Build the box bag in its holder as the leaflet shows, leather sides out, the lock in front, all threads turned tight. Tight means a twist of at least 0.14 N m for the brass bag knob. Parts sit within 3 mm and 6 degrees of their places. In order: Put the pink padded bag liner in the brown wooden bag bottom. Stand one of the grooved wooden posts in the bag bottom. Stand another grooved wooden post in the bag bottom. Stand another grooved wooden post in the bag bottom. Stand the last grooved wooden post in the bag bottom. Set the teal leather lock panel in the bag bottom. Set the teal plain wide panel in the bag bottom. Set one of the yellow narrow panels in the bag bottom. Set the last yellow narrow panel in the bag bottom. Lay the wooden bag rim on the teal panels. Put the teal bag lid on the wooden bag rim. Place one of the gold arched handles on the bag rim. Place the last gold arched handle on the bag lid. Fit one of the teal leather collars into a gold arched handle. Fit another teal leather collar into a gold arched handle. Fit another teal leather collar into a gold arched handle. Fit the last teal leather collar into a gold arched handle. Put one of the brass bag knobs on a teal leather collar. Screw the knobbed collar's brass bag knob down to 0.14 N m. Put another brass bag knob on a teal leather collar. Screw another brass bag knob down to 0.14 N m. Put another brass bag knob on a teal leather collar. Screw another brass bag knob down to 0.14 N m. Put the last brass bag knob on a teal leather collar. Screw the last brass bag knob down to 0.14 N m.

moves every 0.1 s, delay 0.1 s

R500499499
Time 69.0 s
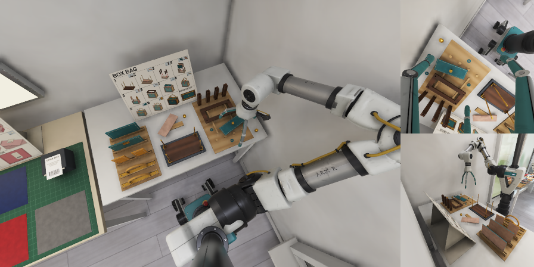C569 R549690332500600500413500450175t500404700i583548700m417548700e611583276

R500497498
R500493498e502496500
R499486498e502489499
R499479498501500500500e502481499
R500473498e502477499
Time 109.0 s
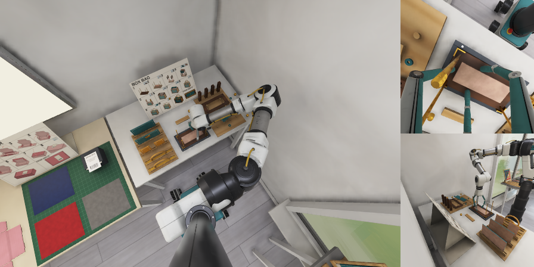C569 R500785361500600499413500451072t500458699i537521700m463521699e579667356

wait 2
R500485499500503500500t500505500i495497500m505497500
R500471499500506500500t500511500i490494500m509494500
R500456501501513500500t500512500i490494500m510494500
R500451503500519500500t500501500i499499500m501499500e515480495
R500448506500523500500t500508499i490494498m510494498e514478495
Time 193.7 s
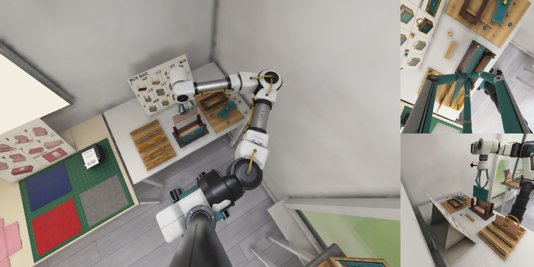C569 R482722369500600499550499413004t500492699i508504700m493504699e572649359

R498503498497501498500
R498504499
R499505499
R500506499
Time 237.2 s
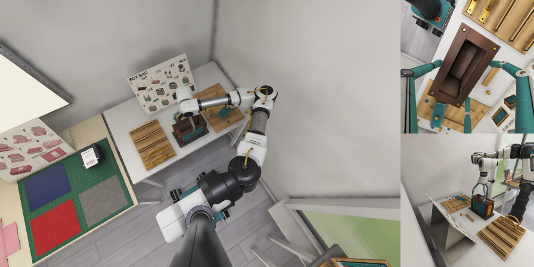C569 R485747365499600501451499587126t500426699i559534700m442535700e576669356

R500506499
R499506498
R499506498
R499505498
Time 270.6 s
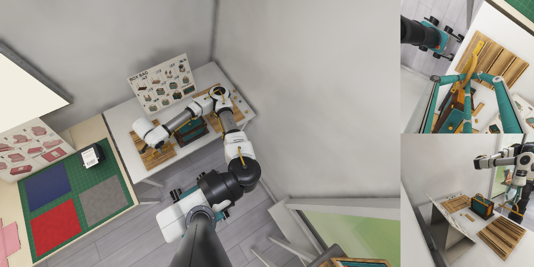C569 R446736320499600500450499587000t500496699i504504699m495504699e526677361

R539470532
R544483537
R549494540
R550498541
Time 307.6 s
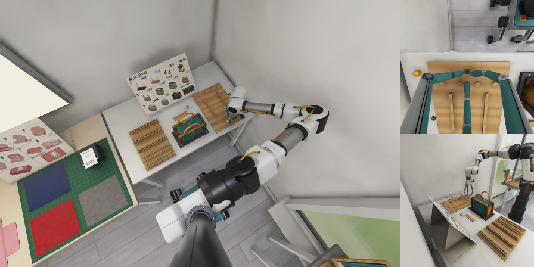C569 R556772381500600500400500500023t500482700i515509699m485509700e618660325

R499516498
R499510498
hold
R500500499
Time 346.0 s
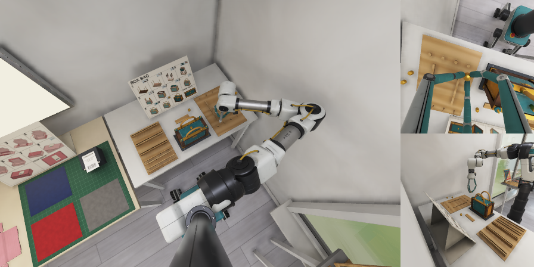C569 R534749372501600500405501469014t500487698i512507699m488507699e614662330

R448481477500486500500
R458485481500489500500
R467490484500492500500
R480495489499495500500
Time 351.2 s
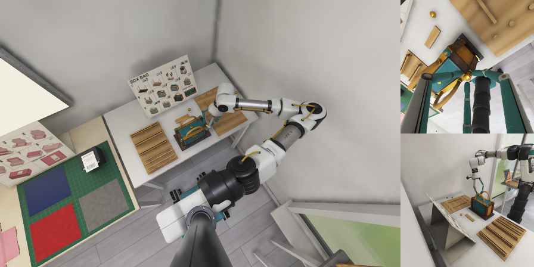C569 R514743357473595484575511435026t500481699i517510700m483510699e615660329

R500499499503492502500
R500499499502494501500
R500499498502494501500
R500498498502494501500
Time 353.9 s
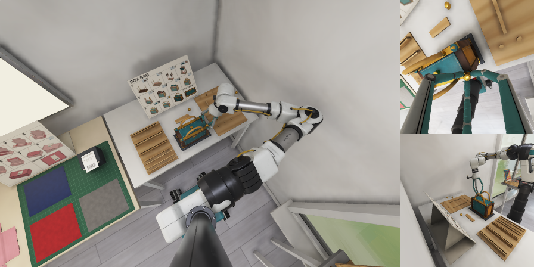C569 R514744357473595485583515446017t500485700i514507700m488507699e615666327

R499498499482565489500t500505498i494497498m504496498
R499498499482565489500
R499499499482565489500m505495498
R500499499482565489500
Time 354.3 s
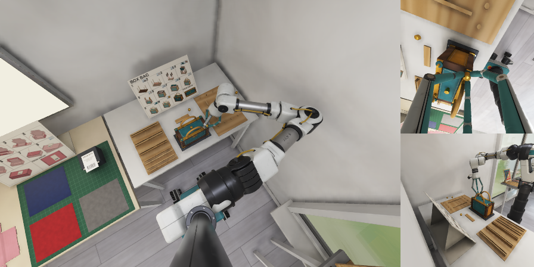C569 R514744357473595485526492404016t500486699i513507699m488508699e615667327

R500499498481565489500
R500499498481565489500
R500499498481565489500
R500499498482565489500i494496498m506493497
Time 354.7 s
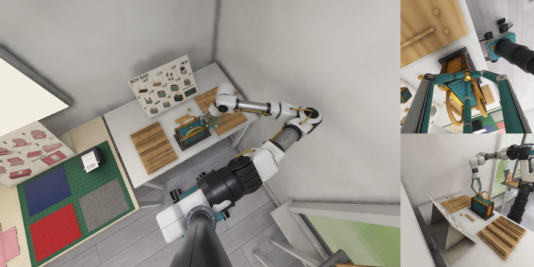C569 R514744357474595485453473416015t500486699i512507699m488509699e615667327

R500499498482566489500t500505499i493495498m507492497
R500500498482566490500t500506498i492495497m507491496
R500500499481566490500
R500500499481565490500m506492497
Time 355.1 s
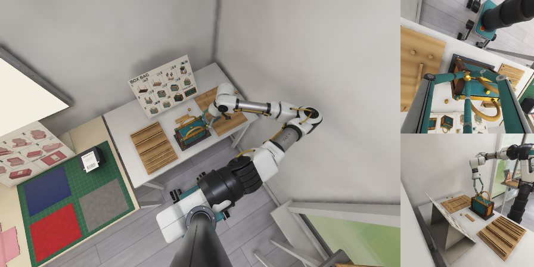C569 R514744357474595485407471478015t500487699i512507700m488508699e615667327

R500499499481565489500t500506499
R500499498481565489500
R500499498482565489500
R500499498482565489500
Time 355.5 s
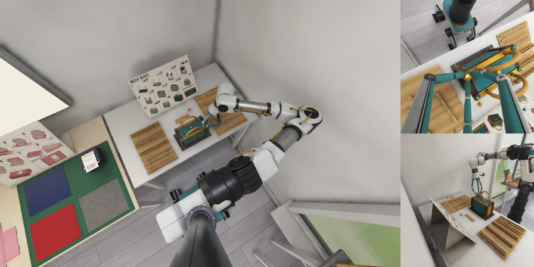C569 R514744357473595484416485553015t500487699i513507700m489508698e615667327

R500499498482565489500
R499500498481566490500
R499500498481566490500
R500499498481566490500
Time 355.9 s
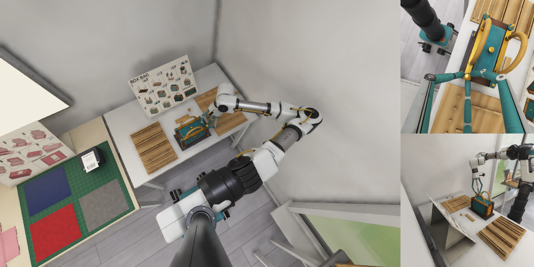C569 R514744357473595484475509596015t500486700i513507700m489508698e615667327

R499499498481565489500i490496497m503492499
R499499498482565489500
R499499498482565489500t500506497i493497497m502493499
R499499498482565490500t500507497i493496497m503492498
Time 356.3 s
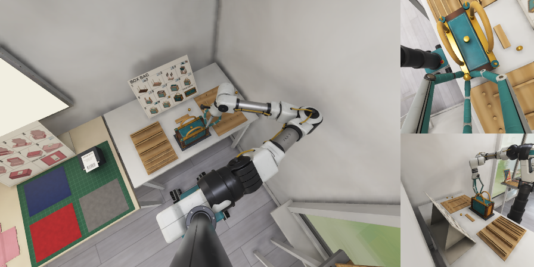C569 R514744357473595484549528583015t500485700i512507699m489507698e615667327

R499499498482565490500t500508497m504492498
R499499498482562490500
R499499498487545493500m505493498
R499499498493525496500
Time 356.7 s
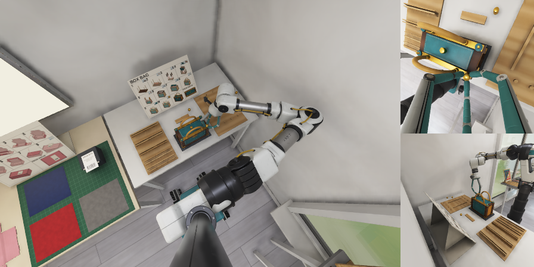C569 R514744357473595485593530521015t500485699i512506698m487506699e615667327

Rm507497498
hold
hold
Ri493496498m508498497
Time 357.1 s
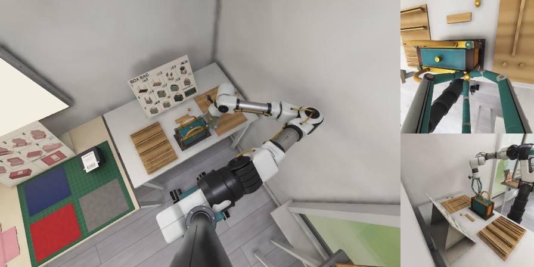C569 R514744357473595485596527499015t500486699i512506699m487504699e616666327

R499500499500498500500t500504499i496498499m504499499
R499500499501495501500t500499500i499500500m500499500
R499500499502492501500i501500500m499500500
R500499499503491501500t500498500i501501500m498501500
R499499499506480503500t500498500i502501500
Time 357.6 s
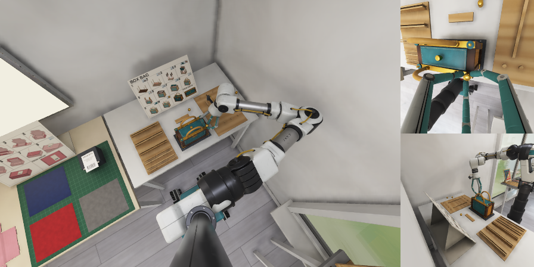C569 R514744357473595485596528504018t500484699i514507699m486504699e615667327

R499499499511463506500t500498500i502501500m498502500
R499499499515446509500
R500499499518436511500t500499500i501501500m498503500
R500498499519433511500t500499500m499503500
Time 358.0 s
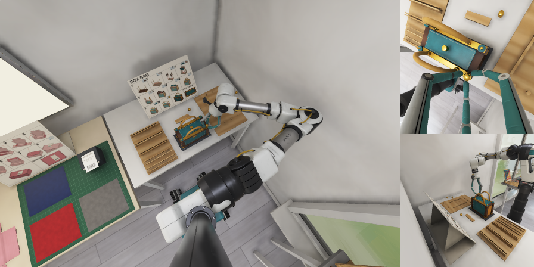C569 R514744357473595485582531547023t500482699i516508699m483506699e615667327

R500498498519432511500i501501500
R499499498519432511500
R499499498519432511500m500501500
R499499499519433511500
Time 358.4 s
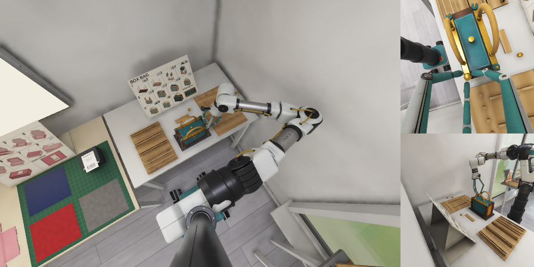C569 R514744357473595484520522596026t500481699i517509699m483509699e615667327

R499499499519433511500e501494500
R499499499519432511500
R499499499520432511500
R499499498519432511500
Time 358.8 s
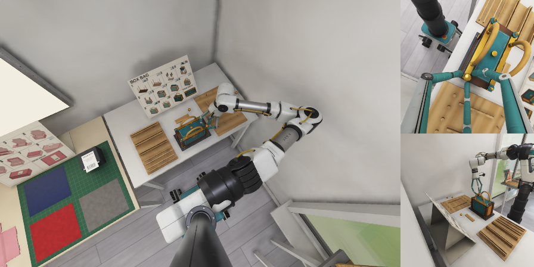C569 R514744357473595484445498583026t500481699i517509699m483510699e615667327

R500499498519432511500
R499498498519432511500
R499499499519432511500
R499499498519432511500
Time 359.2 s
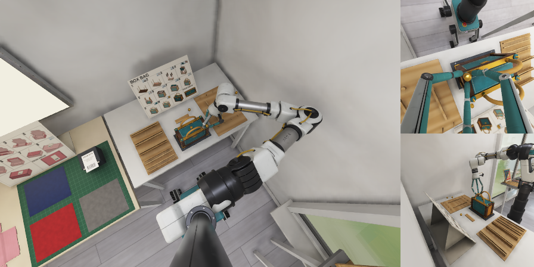C569 R514744357473595484405476518026t500481699i517509699m483510699e615667327

R500499499520432511500
R500498499520433511500
R499498499520433511500
R499499498519432511500
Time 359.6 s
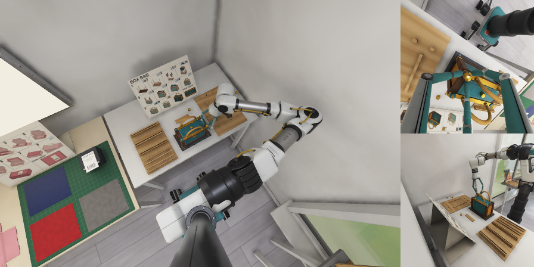C569 R514744357474595485425470442026t500481699i517509699m483510699e615667327

R499499498519432511500
R500499499519432511500
R500499499519433511500
R499499499519432511500
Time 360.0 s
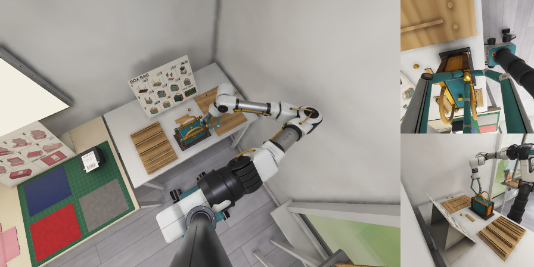C569 R514744357473595485493482402026t500481699i517509699m483510699e615667327

R499499498519432511500
R499499498520432511500
R499498498520432511500
R500498499516444510500
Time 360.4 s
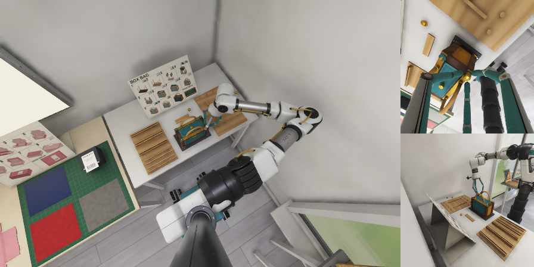C569 R514744357473595485565506425026t500481699i517509699m483510699e615667327

R500499499510465506500
hold
hold
hold
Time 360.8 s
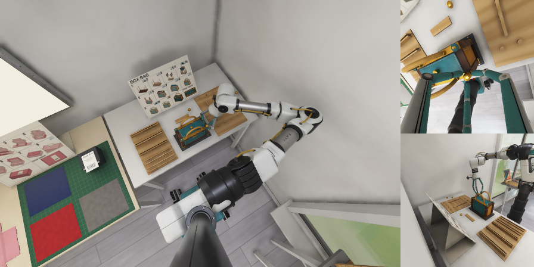C569 R514744357473595485589518458026t500481699i517509699m483510699e615667327

hold
R499498499500500500500t500504500i496499500m504498500
hold
Rt500504500i497498500m504498500
R499499498t500499500i497498500m504498500
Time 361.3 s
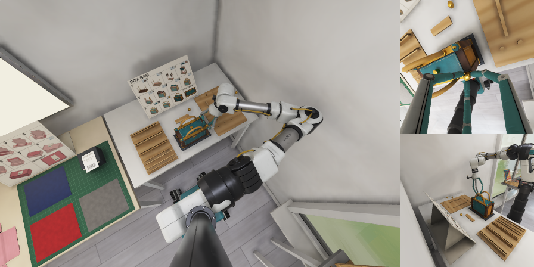C569 R514744357473595485589518458019t500484699i514508699m486508699e615667327

R499499498t500499500m504498500
Rt500503499i497498499m503498499
Rt500508498i492496497m508495497
Rt500508498
Ri492495497
Rt500506498
R499499498497511498500
R499499498491531495500i492496497
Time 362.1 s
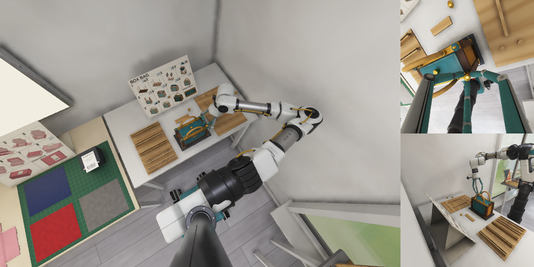C569 R514744357473595485589518457016t500485699i513507699m488507699e615667327

R499499498486549492500
R499499499483560490500
R499498499482563489500
R499498499482564489500
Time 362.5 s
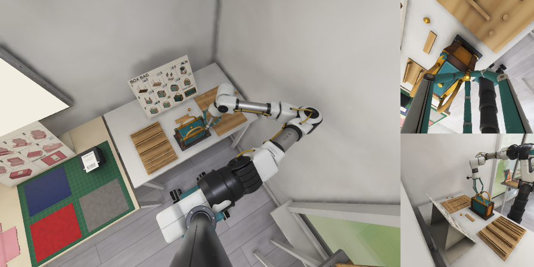C569 R514744357473595485555502416015t500486699i513507699m489508699e615667327

R499499499482565489500
R500499499482565489500t500503500i495499499m504494498
R500499499482565490500i494499499
R500499499482564490500t500503499
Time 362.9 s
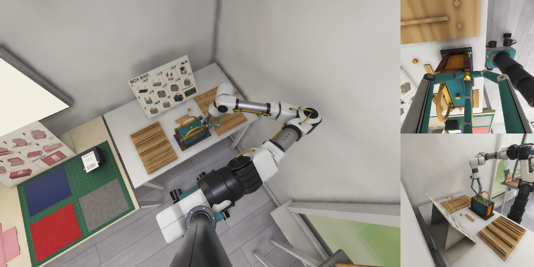C569 R514744357474595485483480404015t500486699i512508699m489508699e615668327

R500500498482564489500i495498499
R500500498481565489500
R499499498481565489500
R499499499482565489500t500504499i495497497m505493497
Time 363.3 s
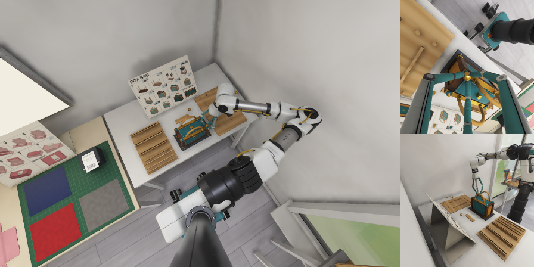C569 R514744357474595485421469446016t500486699i512508700m489509700e615667327

R500499498482564489500i493496497m506492497
R500499498482564490500t500503500i496497498m504494498
R500499498482565490500t500503499i495497498
R500499498482565490500t500504499i494497498m505493497
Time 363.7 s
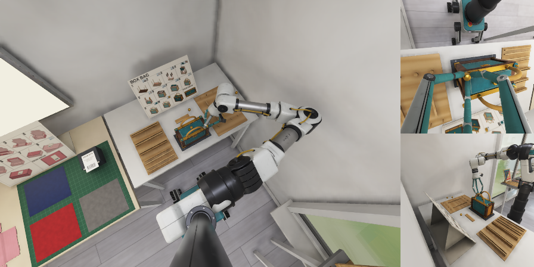C569 R514744357473595484405477520015t500486699i512508699m489508699e615668327

R500500498481565489500t500505498i493496497m506493497
R500500498481565489500
R500500498481565490500m505493498
R499499498482565490500
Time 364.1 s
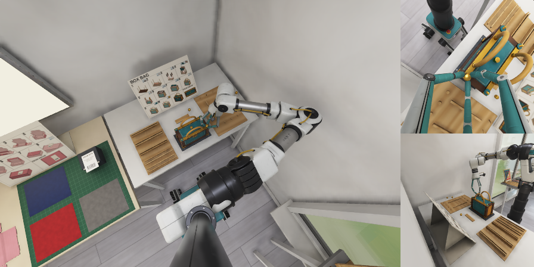C569 R514744357473595484444498583015t500486699i512508699m489508698e615668327

R499499498482564490500
R499499498482564489500
R499500498481564489500
R499500498481565489500
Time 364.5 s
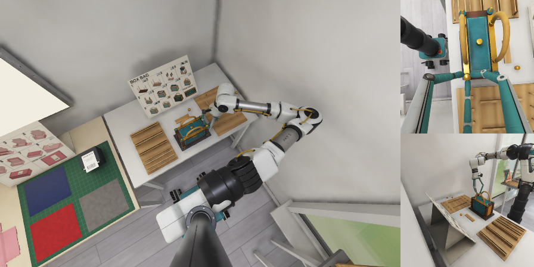C569 R514744357473595485515520597015t500485699i512507698m489508698e615667327

R499500498482565490500
R499499497482565490500
R499499498482565490500
R499499498482565490500
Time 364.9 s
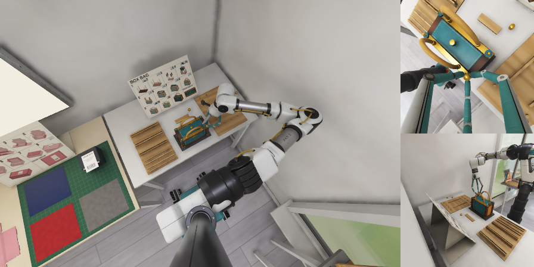C569 R514744357473595485578531555015t500485699i511508698m489507699e615667327

R499500498485554491500
R499499498490534494500t500507498i495497499m505492497
hold
hold
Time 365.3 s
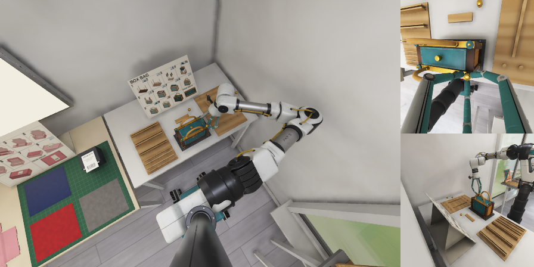C569 R514744357473595485596527500015t500485699i511508698m488506699e615667327

Rm506494497
hold
R499500499501499500500t500504499i497498500m504496499
R499500499501497501500t500501500i499499500m501499500
R499500498502494501500t500499500i501500500m499500500
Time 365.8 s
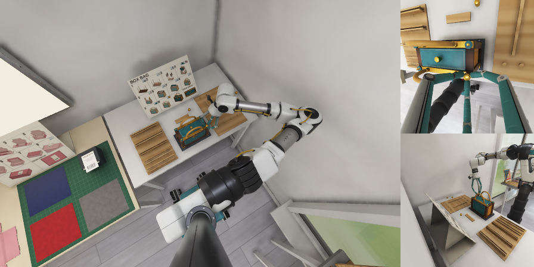C569 R514744357473595485596527498015t500485699i511508699m488507699e615667327

R499499498502491501500t500499500
R499499498504487502500t500498500i502501500m498501500
R499499499508472505500t500498500m498501500
R499499499513454508500
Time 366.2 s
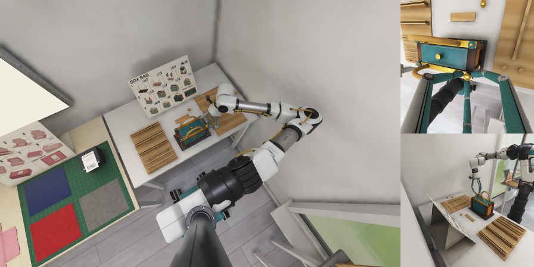C569 R514744357473595485595529510020t500483699i513510699m486508699e615667327

R499499499517440510500
R499499499519434510500
R499499499519433511500i501500500m498501500
R499499498519432511500t500499500i502500500e501494500
